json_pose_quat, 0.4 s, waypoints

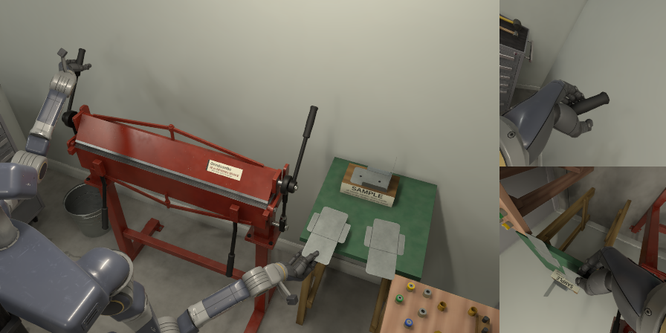R 531 -599 786, 87 -42 24, 18 -17 -97, 0, tips 17 41 124, 21 52 125, 4 51 125, -12 50 121, -27 49 108. L 834 456 1050, 95 -9 -31, -7 -100 6, 34, tips 15 -23 124, 21 -72 125, 4 -71 125, -12 -72 122, -28 -72 109. Base. Camera -290 -723 1945, 66 28 -69, 39 -92 0
{"right": {"position": [0.531, -0.599, 0.786], "rotation": [0.394, -0.345, 0.511, -0.682], "gripper": 0.000, "thumb": [0.017, 0.041, 0.124], "index": [0.021, 0.052, 0.125], "middle": [0.004, 0.051, 0.125], "ring": [-0.012, 0.050, 0.121], "little": [-0.027, 0.049, 0.108]}, "left": {"position": [0.834, 0.456, 1.050], "rotation": [0.046, 0.808, -0.011, 0.588], "gripper": 0.034, "thumb": [0.015, -0.023, 0.124], "index": [0.021, -0.072, 0.125], "middle": [0.004, -0.071, 0.125], "ring": [-0.012, -0.072, 0.122], "little": [-0.028, -0.072, 0.109]}, "base": [0.000, 0.000, 0.000]}

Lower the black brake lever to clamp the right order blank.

{"right": {"position": [0.465, -0.572, 0.813], "rotation": [0.455, -0.329, 0.471, -0.680], "thumb": [0.018, 0.070, 0.110], "index": [0.019, 0.036, 0.118], "middle": [0.005, 0.042, 0.120], "ring": [-0.012, 0.048, 0.120], "little": [-0.027, 0.049, 0.109]}, "left": {"position": [0.844, 0.454, 1.048], "gripper": 0.022, "thumb": [0.015, -0.028, 0.124], "index": [0.021, -0.065, 0.125], "middle": [0.004, -0.063, 0.125], "ring": [-0.012, -0.064, 0.122], "little": [-0.028, -0.065, 0.109]}}
